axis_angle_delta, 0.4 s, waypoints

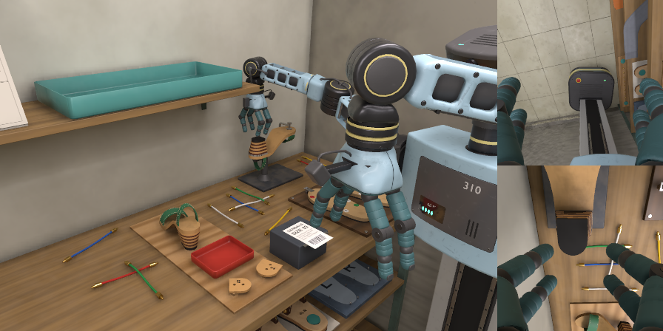R 149 -760 224, 0 1 -100, -22 98 1, 50, tips 19 -33 131, 19 33 131, -19 33 131, -19 -33 131. L 504 108 375, 0 0 -100, 0 -100 0, 112, tips 19 66 131, 19 -66 131, -19 -66 131, -19 66 131. Base. Camera 859 436 675, -46 -80 -39, -87 50 0

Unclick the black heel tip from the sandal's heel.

right position: -0.2 -1.0 -3.8; rotation: -0.72 0.31 -0.62 1.0; gripper: 5.0; thumb: 0.0 0.0 0.0; index: 0.0 0.0 0.0; middle: 0.0 0.0 0.0; ring: 0.0 0.0 0.0
left position: -0.1 0.0 0.0
base: 0.0 0.0 0.0
